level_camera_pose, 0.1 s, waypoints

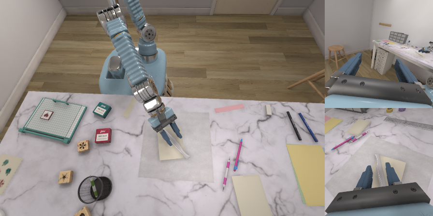R 23 594 152, 46 64 -62, -80 0 -60, 39. L 145 449 1028, 62 7 -78, -78 2 -62, 94. Camera 651, -3 90 44, 100 4 0
R506648288546564438420500440039 L536612507562507422422502438094

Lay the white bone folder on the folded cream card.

R504640291546564438420500440047
